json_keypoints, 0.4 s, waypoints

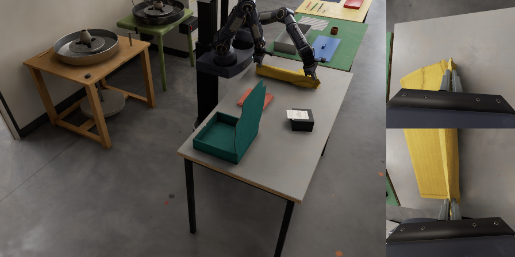R 277 -31 85, -1 33 -94, 2 -94 -33, 4. L 650 -29 87, 34 31 -89, 1 -95 -32, 3. Base. Camera 956 -1960 1221, -42 64 -65, 85 52 -4
{"right": {"points": [277.4, -71.2, 198.5, 276.4, -20.1, 89.3, 276.9, -42.6, 81.3]}, "left": {"points": [609.3, -66.2, 194.1, 650.0, -40.3, 83.6, 649.7, -18.1, 91.2]}, "base": [0.0, 0.0, 0.000]}

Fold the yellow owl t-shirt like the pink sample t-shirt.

{"right": {"points": [277.2, -103.3, 168.1, 276.4, -54.0, 58.2, 276.8, -72.8, 51.6]}, "left": {"points": [609.3, -98.7, 162.2, 650.1, -71.6, 52.1, 649.9, -51.7, 59.0]}}
